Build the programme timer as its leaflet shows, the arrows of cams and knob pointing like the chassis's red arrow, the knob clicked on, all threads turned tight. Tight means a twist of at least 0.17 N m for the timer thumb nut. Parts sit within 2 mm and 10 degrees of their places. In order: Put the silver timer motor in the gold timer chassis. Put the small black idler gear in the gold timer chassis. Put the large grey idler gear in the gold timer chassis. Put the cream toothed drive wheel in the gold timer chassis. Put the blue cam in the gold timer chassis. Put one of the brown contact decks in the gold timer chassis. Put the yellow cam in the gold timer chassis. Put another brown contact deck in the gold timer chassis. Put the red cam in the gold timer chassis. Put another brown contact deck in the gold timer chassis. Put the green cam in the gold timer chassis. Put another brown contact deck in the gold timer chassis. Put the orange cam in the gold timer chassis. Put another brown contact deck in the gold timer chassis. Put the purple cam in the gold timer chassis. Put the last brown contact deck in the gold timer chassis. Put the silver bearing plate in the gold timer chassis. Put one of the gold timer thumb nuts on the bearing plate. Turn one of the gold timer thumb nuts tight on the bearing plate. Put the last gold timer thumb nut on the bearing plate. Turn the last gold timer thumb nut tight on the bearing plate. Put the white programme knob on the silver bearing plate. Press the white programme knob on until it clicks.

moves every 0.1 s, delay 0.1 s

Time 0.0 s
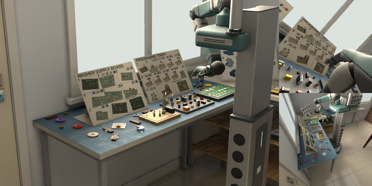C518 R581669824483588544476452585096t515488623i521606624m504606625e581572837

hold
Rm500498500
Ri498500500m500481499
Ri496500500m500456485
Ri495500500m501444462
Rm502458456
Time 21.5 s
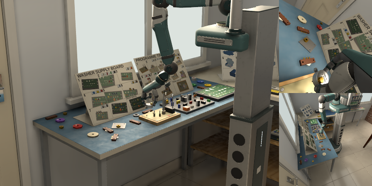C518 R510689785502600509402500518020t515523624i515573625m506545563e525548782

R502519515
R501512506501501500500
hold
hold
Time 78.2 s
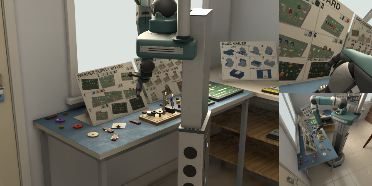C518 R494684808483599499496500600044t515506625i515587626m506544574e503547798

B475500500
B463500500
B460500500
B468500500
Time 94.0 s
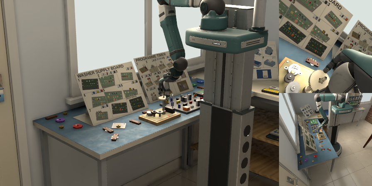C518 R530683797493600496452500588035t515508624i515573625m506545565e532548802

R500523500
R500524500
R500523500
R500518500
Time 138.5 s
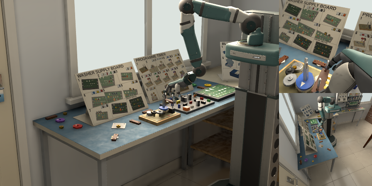C518 R539690804463586465431499572044t515506624i515584625m506545563e562559808

R500518500
R500511500
R500505500
R500502500
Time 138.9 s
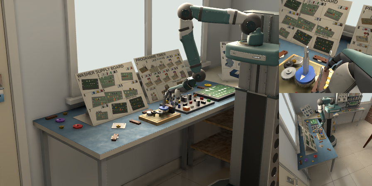C518 R538697804463586465431499572044t515506624i515584625m506545563e560567808

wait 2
Rt501508501i500493500
Rt500503500i500497500
Rt500499500i500501500
Rt500497500i500503500
Rt500495500i500505500
Rt500495500i501508500m500499505
Rt500499500i501505500m500498507
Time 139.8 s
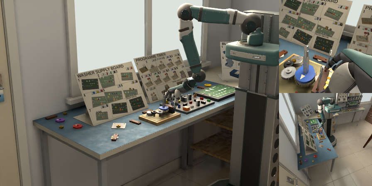C518 R538697804463586465431499572049t516502624i515587625m506545563e560568808

Rm500498508
R500498500m500500506
R500490500m500501504
R500481500
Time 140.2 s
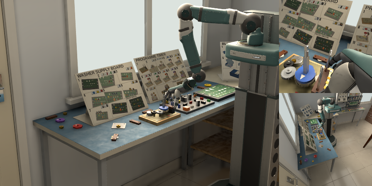C518 R538697804463586465431499572051t515501624i516592625m506543571e560567808

R500476500
R500475500m500500501
R500475500
R500475500
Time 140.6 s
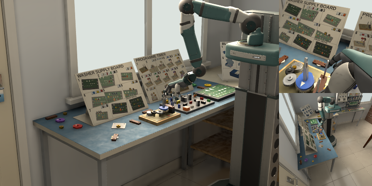C518 R539688804463586465431499572052t515501624i516592625m506544574e562558808

R500475500
R500475503500501500500
R500478514500504501500
R502483528499509501500
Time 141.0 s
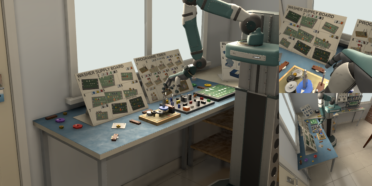C518 R539677805463586466431499572052t515501624i516592625m506543574e566546807

R505497545498514501500
R508510557498517502500
R512517562499519502500
R516518563499519502500
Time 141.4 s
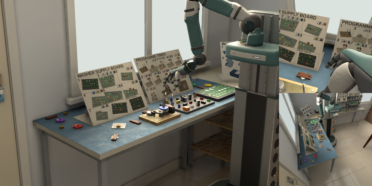C518 R540675822455585471445500584052t515501624i516592625m506543574e571545819

R520518560499518502500
R522517555499517502500
R519513542500513502500
R514508529500509501500
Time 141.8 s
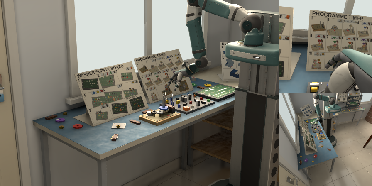C518 R547682846447583482469500595052t515501624i516592625m506543574e576553836

R508504516
R504502506500502500500
hold
hold
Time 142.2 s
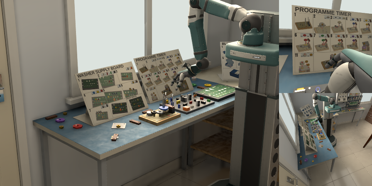C518 R551684854444582486477500597052t515501624i516592625m506543574e579556842

hold
hold
B505500500
B517500502
B530500504
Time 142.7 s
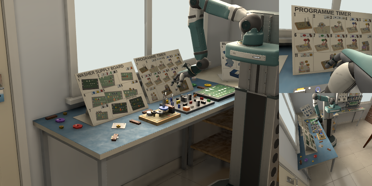C518 R550684854444582487477500597052t515501624i516592625m506543574e579556841

R498500498 B537500506
B533500505
B518500503
B504500495
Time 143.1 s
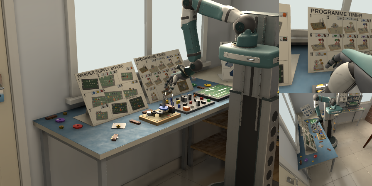C518 R538684841445582486476500597052t515501624i516592625m506543574e568556830

B498500482
B499500466
R499500499 B500500452
R499500500 B500500441
